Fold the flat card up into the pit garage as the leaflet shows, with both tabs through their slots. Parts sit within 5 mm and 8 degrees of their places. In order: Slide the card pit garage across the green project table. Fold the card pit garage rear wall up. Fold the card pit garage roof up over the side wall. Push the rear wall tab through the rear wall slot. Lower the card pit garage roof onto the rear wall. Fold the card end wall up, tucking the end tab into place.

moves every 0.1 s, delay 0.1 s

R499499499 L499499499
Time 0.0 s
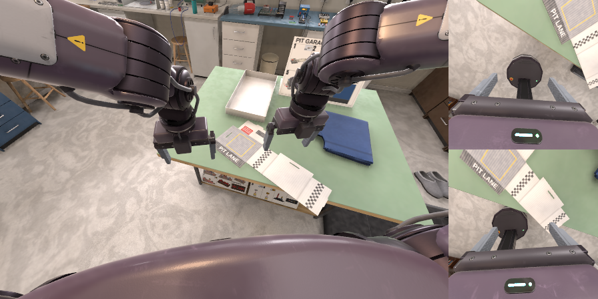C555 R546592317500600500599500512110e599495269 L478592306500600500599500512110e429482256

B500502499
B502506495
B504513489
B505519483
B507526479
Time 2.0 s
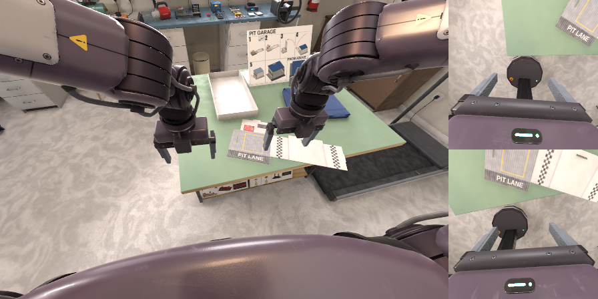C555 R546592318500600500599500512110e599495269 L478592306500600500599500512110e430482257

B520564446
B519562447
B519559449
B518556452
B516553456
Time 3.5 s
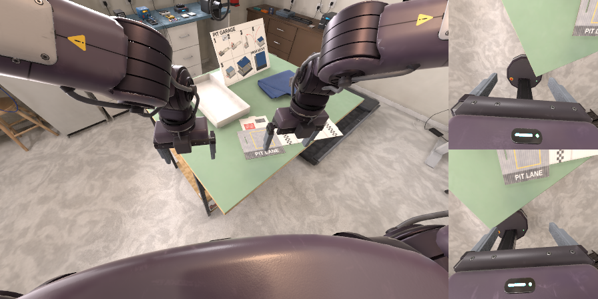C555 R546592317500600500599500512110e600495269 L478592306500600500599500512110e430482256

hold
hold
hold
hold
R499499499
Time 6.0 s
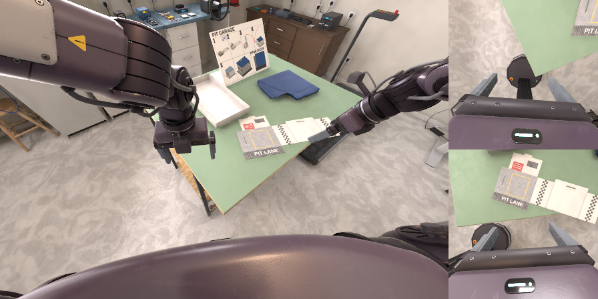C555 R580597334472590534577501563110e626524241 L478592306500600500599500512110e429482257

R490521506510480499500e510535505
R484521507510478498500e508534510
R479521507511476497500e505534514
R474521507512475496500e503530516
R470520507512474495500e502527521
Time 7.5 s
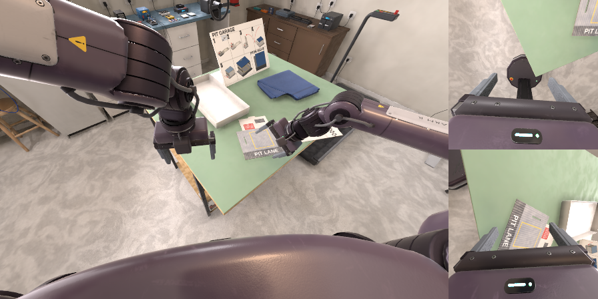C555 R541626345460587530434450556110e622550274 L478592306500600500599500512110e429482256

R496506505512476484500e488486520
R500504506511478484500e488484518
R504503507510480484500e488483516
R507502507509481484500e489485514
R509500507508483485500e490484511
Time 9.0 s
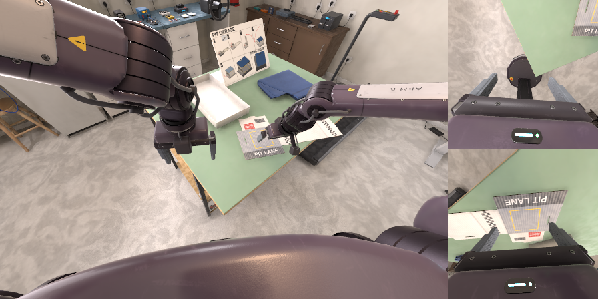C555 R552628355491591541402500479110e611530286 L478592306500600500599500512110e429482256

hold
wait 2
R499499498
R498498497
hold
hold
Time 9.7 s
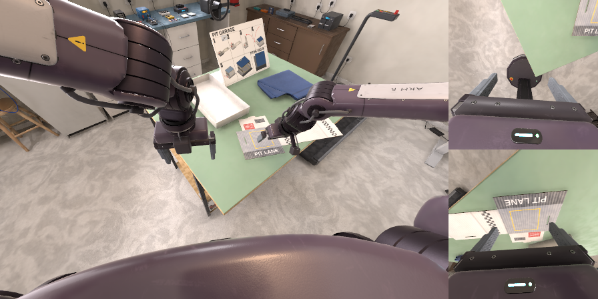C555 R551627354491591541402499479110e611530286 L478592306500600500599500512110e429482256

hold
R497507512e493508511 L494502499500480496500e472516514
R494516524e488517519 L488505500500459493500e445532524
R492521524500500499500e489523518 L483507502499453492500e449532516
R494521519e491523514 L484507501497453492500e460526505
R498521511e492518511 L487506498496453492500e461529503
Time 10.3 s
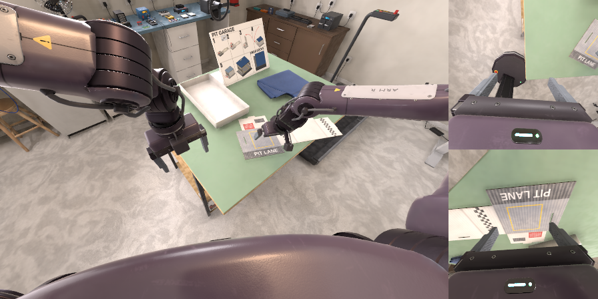C555 R549635363492591541402500479110e607539293 L473594306510600501575492565110e408494262

R499520505e492512509 L488505498495453491500
R499512502 L487505498494454491500
L487505500492454491500
L486506500490454490500
L486506500489454490500
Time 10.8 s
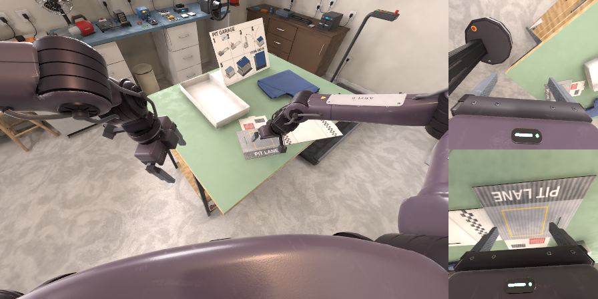C555 R549642367491591541402500479110e605542296 L466597307525597504494497600110e389509258

L487505500488455490500
L488505500487455490500e477530487
L488506500485456489500e480529486
L488506500484457489500e484524485
L489506500483457489500e487521484
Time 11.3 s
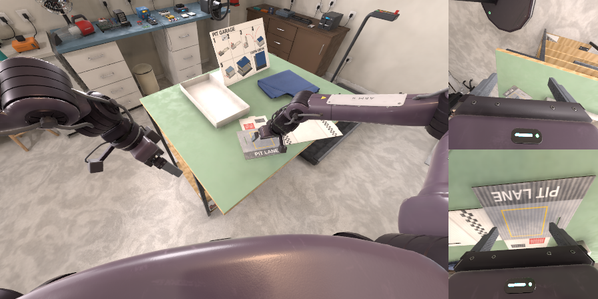C555 R549642367491591541402500479110e605542296 L459601308539592507423529556110e377525249

L489506500482457489500
L490506500480458488500
L491506500479459488500
L492506500478460488500
L492507500476460487500
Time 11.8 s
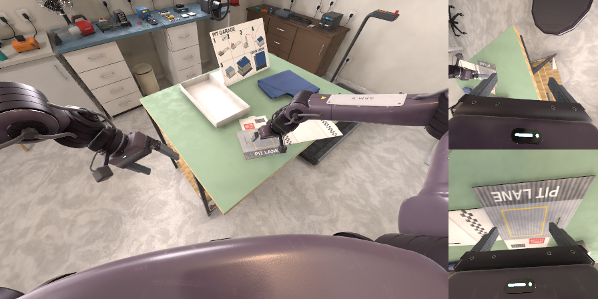C555 R549642367491591541402500479110e606542296 L453605308552585511420552470110e372536239

L493507499475461487500
L493507500475462487500
L494507500473463487500
L495507499472464487500
L497508499471465486500
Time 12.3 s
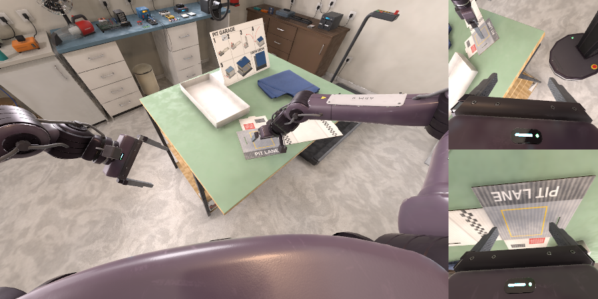C555 R549642367492591541402500479110e606542296 L449609309564576513481532407110e370544232

L497508500472468487500
L496508500483481492500
L495508499495494498500
L497505499
L500501499500500500500
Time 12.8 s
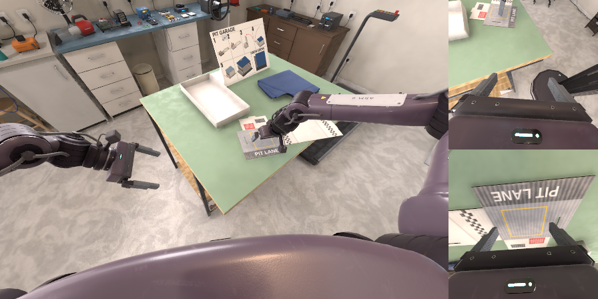C555 R549642367492591541402500480110e606542296 L447614309569571515521500402110e370546230

hold
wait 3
R501499499 L501499498
R502499500
hold
L501499499
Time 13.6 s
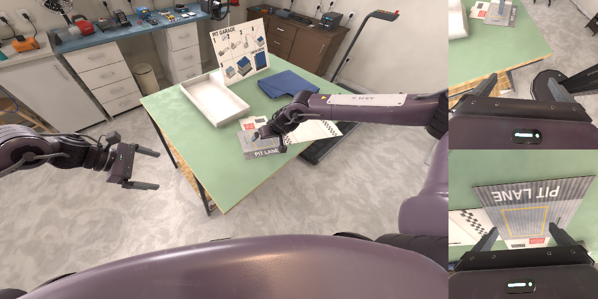C555 R549642367492591541402500479110e606542296 L447614309569570514521500402110e369547229

hold
hold
R500508498
R500515498
R500515499
R500510500501500501500
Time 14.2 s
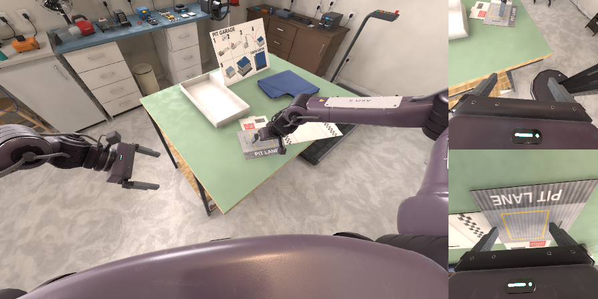C555 R549645367492591541402500479110e605544297 L447614309569570515521500402110e370547230

R501506499
R500506498e499508502
R496506494e499508502
R491506488e498506503
R484506480e496504505
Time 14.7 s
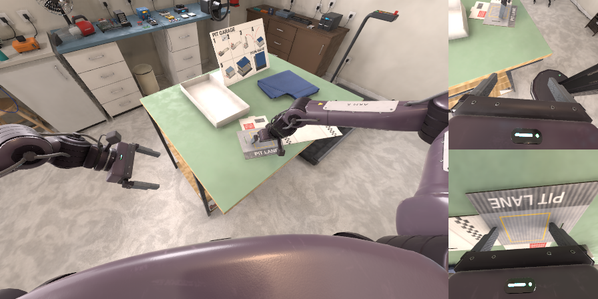C555 R548647367491590543402500480110e605546297 L447614309569571515521500402110e369547230

R479506475e494504506
R476506474e491504508
R476506474
R476506474
R476507474
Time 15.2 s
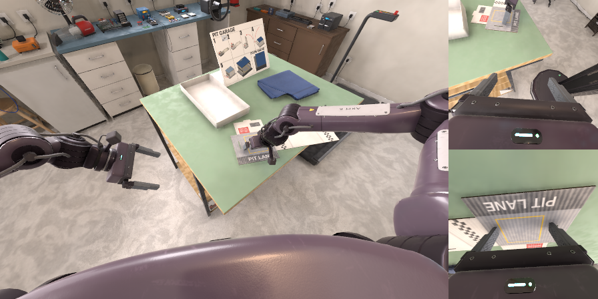C555 R537647356491590543402500480110e602547299 L447614309569570515521500402110e369547230

R475506475
R475506475
R475506476
R475506477
R473506477
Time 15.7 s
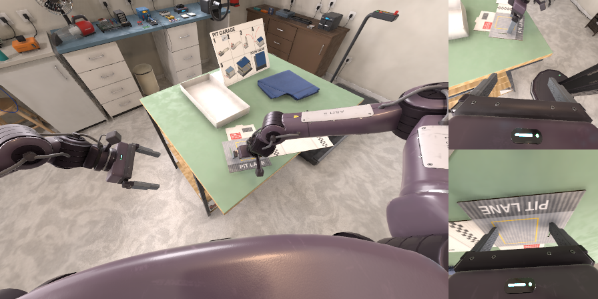C555 R524647345491590543402500480109e595549305 L447614309569571515521500402110e369547230

R473506478
R473506477e473505513
R473506479e471505513
R473506479e470507511
R474506480e470508510 Le500498503
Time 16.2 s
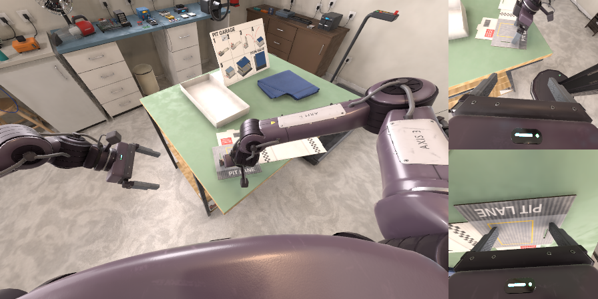C555 R509646335491590543402500480110e581550311 L447613309569571515521500402110e369547230

R478506483
R484506487
R492506491
hold
hold
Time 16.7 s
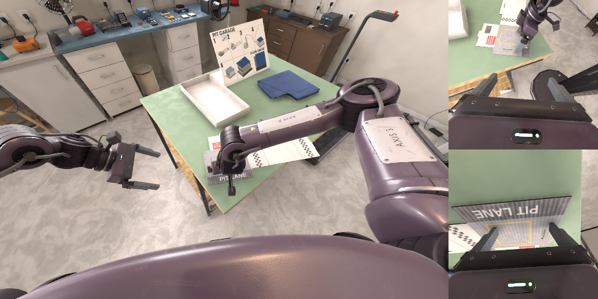C555 R501647330491590543402500480110e574552313 L447614309569570515521500402110e370546230

R495506493
R490506489
R487506486
R486506485
R487506486
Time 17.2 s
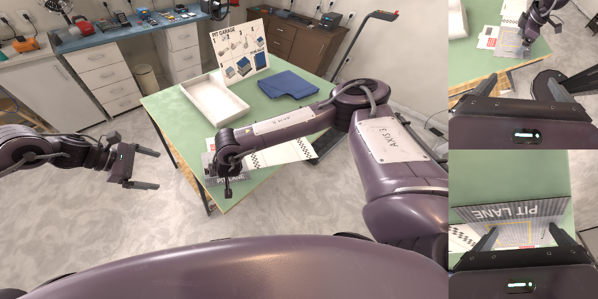C555 R498647327491590543402500480110e569553314 L447614309569571515521500402110e369546230

R490506487
R494503491
R498500494
R500495497
R501490501499503501500
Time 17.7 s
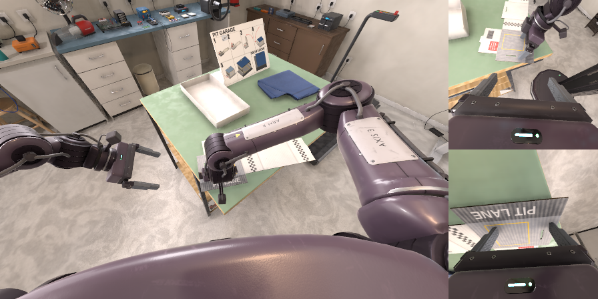C555 R494646322491590542402500480110e565554314 L447614309569570514521500402110e370546230

R503490513498518504500e495491501
R504495526496533508500e492491501 L505500500
R503499531494539510500e491489502 L521509506
R504499531492540509500e491493502 L538518512
R505499530490540509500e490493502 L546521515
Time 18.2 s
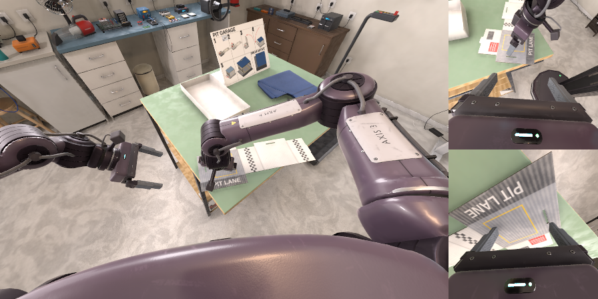C555 R495644334500593537405488530110e562549315 L454617311569570514521500402110e371545239

R504499529489539509500e491497501 L548521515
R502498529487539508500e488505501 L547520514
R502499526485538507500e484505501 L544521513
R501499525484537506500e476498500 L538523512
R501499525484535506500e470495498 L533526510e522511537
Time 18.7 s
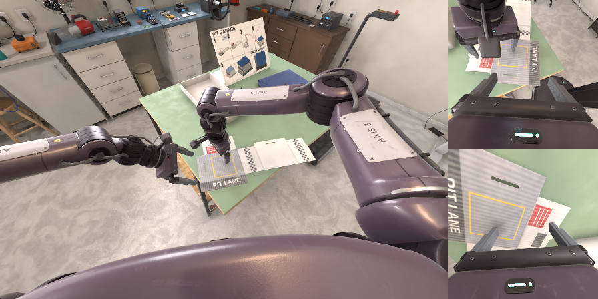C555 R496643350505600509455494589110e554548314 L478629319569571514520499402110e381546264

R501497526490521504500e471499498 L526528507
R501496526 L519527505
R501498514 L510517502
R501499503501500500500 L504505500
L501500499501500501500
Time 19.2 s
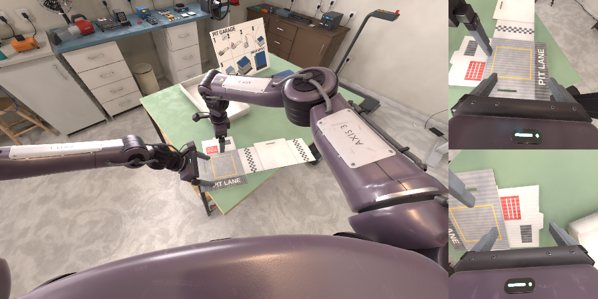C555 R496643361501600496479504598110e544548313 L488641322570570514521500402110e388551274

hold
hold
hold
hold
R502500498
hold
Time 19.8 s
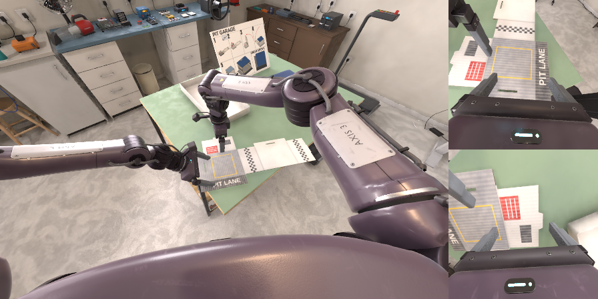C555 R496643362501600496479504598110e544548313 L488641322569571515520500402110e388551274

hold
hold
R500503497 L499505497
R499506495 L498509496500499500500
R499504496 L499509497
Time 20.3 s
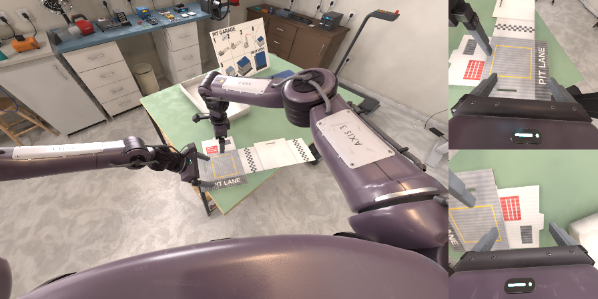C555 R495644361501600496479504598110e544549313 L488643322569571515521500402110e387552274

L500508498
L501506499
L501505499
hold
hold
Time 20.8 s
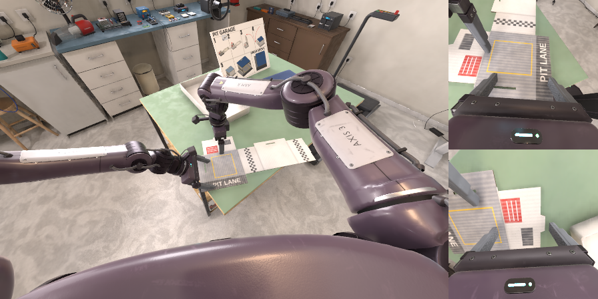C555 R495645361501600496479504598110e544549313 L488646322569571515521500402110e388554274

hold
hold
R501504499 L501506499
R501508499 L501509499
R502508498
R503506497 L500509498
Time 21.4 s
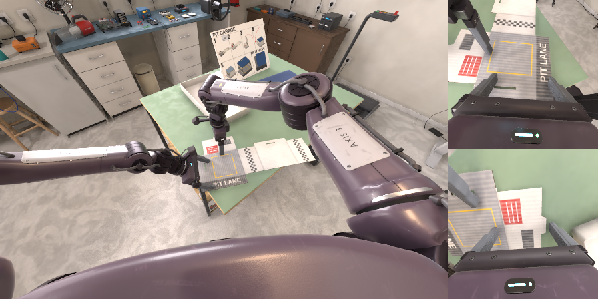C555 R495647361501600496479504598110e543551314 L488646323570570515521500402110e388555275

R502503495
R502501493
R502501492
R502500492
R502499492
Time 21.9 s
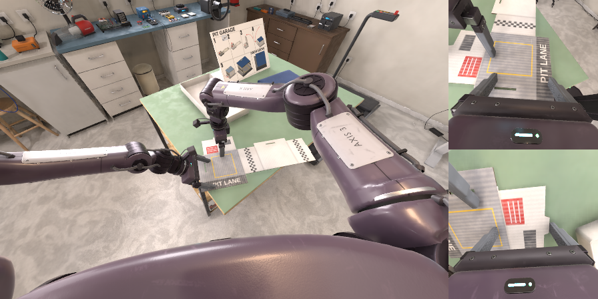C555 R496648359501600497480503598110e546551314 L488646322571569515521500402110e388555274

hold
R501497494
R501495494
R500493494
R500490494
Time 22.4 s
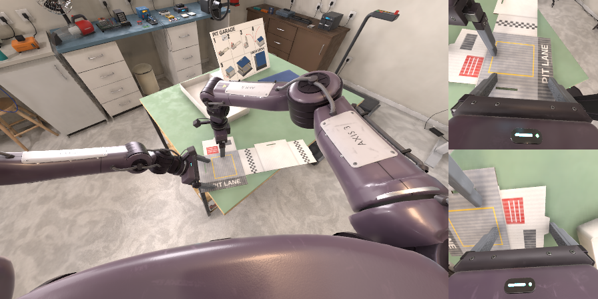C555 R496646358501600497480503598110e548549314 L488646322570569515521500402110e388555274

R500486493
R501483492
R501483490
R501485491e500488499
R499491499e492489499
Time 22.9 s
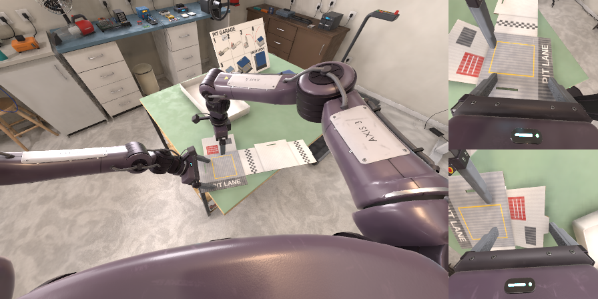C555 R496638356501600497480503598110e551544314 L488646322570569515521500402110e388555274

R497499508e482498498
R497511511
R499521508
R501521504
R501517499
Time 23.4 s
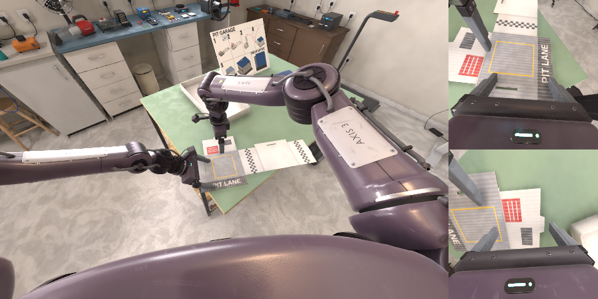C555 R495645361501600496479504598110e544548314 L488646322570569515521500402110e388555275

R502510496
R503504493
R503501493
R502500494
R502497495
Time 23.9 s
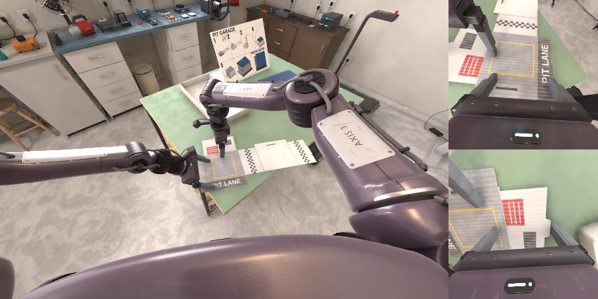C555 R496648358501600497479503598110e546549314 L488646322570569515521500402110e388555275

R502494495
R502491495
R502489494
R502486493
R503485491
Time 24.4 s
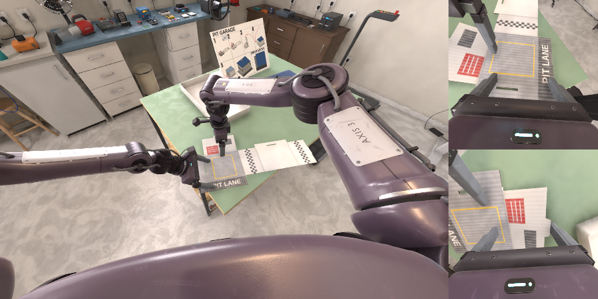C555 R496643357501600497479503598110e549545314 L488646322570569515521500402110e388555274

R503485490
R503484489
R503484486
R504484484
R505487482503499501500
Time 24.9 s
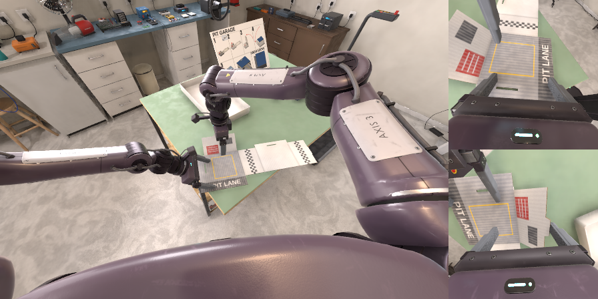C555 R497635353501600497480503598110e553541314 L488646322570569515521500402110e388555274

R505491480508499502500e524489498
R506495478510500502500
R506498476510500502500
R506501475510500502500
R506504475510499502500
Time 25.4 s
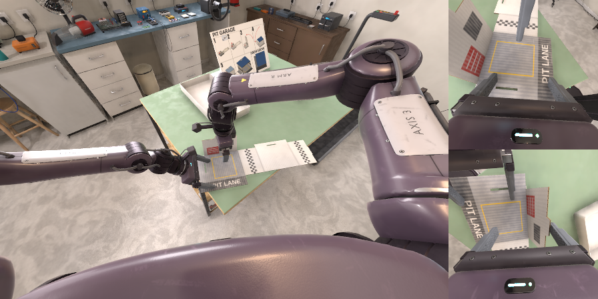C555 R499631341496598518480482596110e569536313 L488646322570569515521500402110e388555275

R506508475511499503500
R506511475510500503500
R506511478507500501500
R507510482503501501500
R513501495500507501500
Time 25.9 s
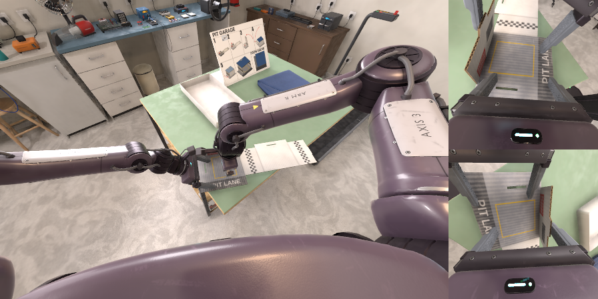C555 R502635330492594533481466592110e574539312 L488646323570569515521500402110e388555275

R521492508497514502500
R525488514495516503500e519493493
R526488515495517503500
R525491514496517502500
R524496515496516502500
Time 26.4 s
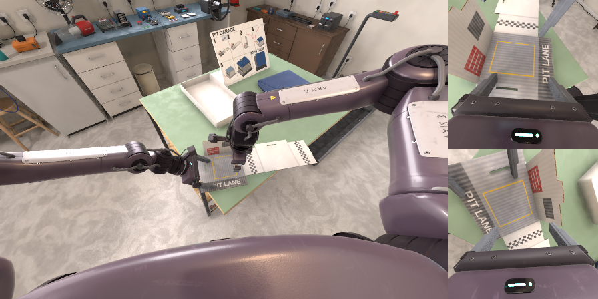C555 R515630336498596528511472595110e584536309 L488646323570569515521500402110e388555275

R525501515496516503500 L498509498
R526504515496517503500
R526505515496517502500
R525505515497516502500
R524506514497516502500
